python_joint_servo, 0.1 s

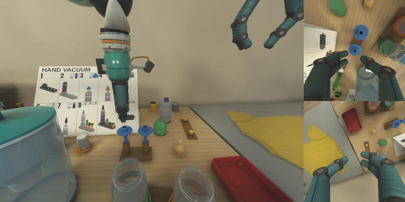R joints 112 80 -80 102 111 -96 -22, 449 -282 1108, 1 0 -100, 36 93 0, 30, tips 0 -24 145, 12 23 147, -12 23 147. L joints 110 42 -94 100 -83 72 -89, 452 46 937, 7 3 -100, -98 -20 -7, 28, tips 0 23 145, 12 -22 146, -12 -23 146. Torso joints 471. Base. Head -5 21. Camera 200 -9 1061, 93 -9 -35, -10 -100 0
right.servo_j([1.950, 1.400, -1.404, 1.775, 1.937, -1.668, -0.392])
right.gripper.move(0.030)
right.move_thumb(0.000, -0.024, 0.145)
right.move_index(0.012, 0.023, 0.147)
right.move_middle(-0.012, 0.023, 0.147)
left.servo_j([1.917, 0.738, -1.646, 1.753, -1.448, 1.265, -1.560])
left.gripper.move(0.028)
left.move_thumb(0.000, 0.023, 0.145)
left.move_index(0.012, -0.022, 0.146)
left.move_middle(-0.012, -0.023, 0.146)
torso.move(0.471)
base.move(0.000, 0.000, 0.000)
head.move(-0.096, 0.362)

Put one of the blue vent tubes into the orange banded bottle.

right.move_thumb(0.000, -0.024, 0.146)
left.servo_j([1.898, 0.725, -1.657, 1.754, -1.472, 1.248, -1.544])
left.gripper.move(0.018)
left.move_thumb(0.000, 0.019, 0.144)
left.move_index(0.012, -0.020, 0.145)
left.move_middle(-0.012, -0.020, 0.145)
